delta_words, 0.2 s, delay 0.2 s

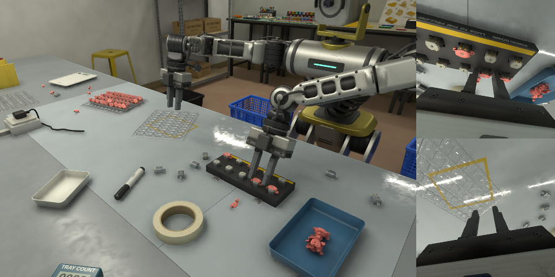R -128 375 936, -12 98 -13, 73 0 -68, 31. L 124 442 595, -29 90 -31, 73 0 -68, 31. Base. Camera 486, -1 48 88, 100 2 0

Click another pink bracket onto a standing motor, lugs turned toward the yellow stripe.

R right 0 L up 4 B500500500
